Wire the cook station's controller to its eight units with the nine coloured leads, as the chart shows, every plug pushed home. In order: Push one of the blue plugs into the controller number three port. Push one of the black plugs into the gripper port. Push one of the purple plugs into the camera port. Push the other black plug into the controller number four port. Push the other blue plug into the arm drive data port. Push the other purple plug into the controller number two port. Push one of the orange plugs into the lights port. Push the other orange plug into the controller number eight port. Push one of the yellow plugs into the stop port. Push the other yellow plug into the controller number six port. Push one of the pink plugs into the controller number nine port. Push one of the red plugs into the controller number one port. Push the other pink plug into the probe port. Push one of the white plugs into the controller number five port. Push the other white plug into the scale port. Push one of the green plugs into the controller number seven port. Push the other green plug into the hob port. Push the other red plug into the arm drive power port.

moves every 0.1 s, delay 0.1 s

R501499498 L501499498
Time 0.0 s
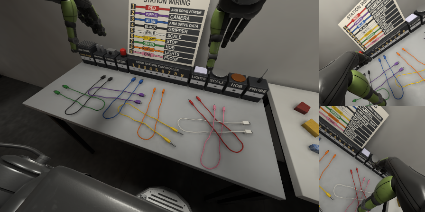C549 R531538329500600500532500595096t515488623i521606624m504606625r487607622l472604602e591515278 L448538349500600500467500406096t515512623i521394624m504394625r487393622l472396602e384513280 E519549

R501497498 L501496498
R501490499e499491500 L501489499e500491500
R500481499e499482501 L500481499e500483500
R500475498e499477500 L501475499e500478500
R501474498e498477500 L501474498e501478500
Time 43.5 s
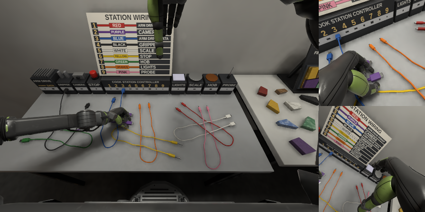C551 R499537334500600500500500600096t515488623i521606624m504606625r487607622l472604602e572514306 L458645339542591493484500401016t515475624i515431626m506456574r490460566l479461559e378565280 E500551

L502496499t500495500i501508499
Lt500494499i501507499
Lt500494500i501506500
Lt500499500i500501500
L501498499t501491497i501508497m500500499r500500499l500500499
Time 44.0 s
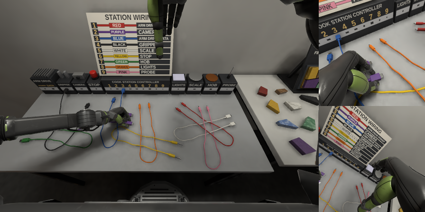C551 R499537334500600500500500600096t515488623i521606624m504606625r487607622l472604602e572514306 L458645339542591493484500401007t515470625i516439626m506456574r490460566l479461559e378565280 E500551

L501495499t502483494i503516493m500500497r500500497l500500497
L501487499t502478492i503520491
L501475499t502480493i503519492m500500497r500500497l501500497
L496464501500498500500t502479492i504520492m500500497r500500497l501499498
L488457503500494500500m500500497l501499498
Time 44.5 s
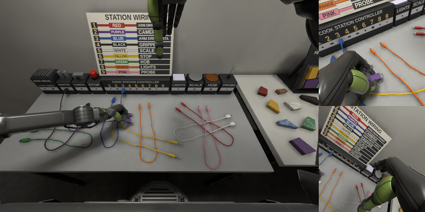C551 R499537334501600500500500600096t515488623i521606624m504606625r487607622l472604602e572514306 L458637339542591494485500401005t515468624i516441625m507456571r490460562l479461556e377562279 E500551

L476461508500487500500t502479493m500500497r500500497l500500498
L463473513500481500500
L454484516500477500500t504480493m500500497r500499497l500500498e491492481
L452488518500475500500e493494484
L452488519500475500500t505480493m500500497l500499498
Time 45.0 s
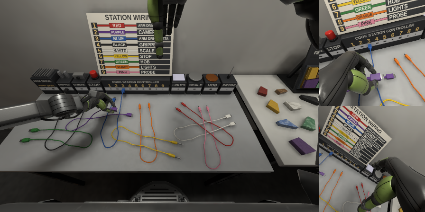C551 R499537334500600500500500600096t515488623i521606624m504606625r487607622l472604602e572514306 L440623347542591507517500401004t513467624i519441625m507456566r491460558l479460553e371554269 E500551

L452489518500475500500t506480493r499499499
L452488517500475500500
L453489517500475500500m500499499r499499499l500499499
L452489516500477501500
L450492513500480501500
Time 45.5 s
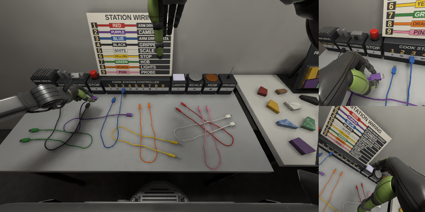C551 R499537334500600500500500600096t515488623i521606624m504606625r487607622l472604602e572514306 L416617357536590524556500417004t515467624i519441625m507456564r490458557l478459551e369553263 E500551

L449494509500484500500t505480493r500499499
L448496504500488500500
L447497501500490500500
L447498500500491501500
L447498500500491501500
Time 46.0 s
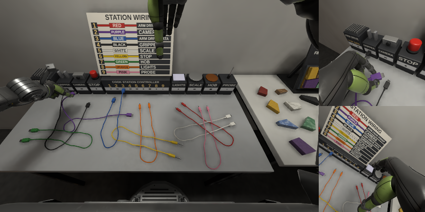C551 R499537334500600500500500600096t515488623i521606624m504606625r487607622l472604602e572514306 L384615362527591533578499438005t517468624i519441625m507455563r490457556l478458551e368553259 E500551

L448498500501492500500e499497497
L447499500501492500500
L446498500500491501500
L447499500500491501500
L447498501501491501500
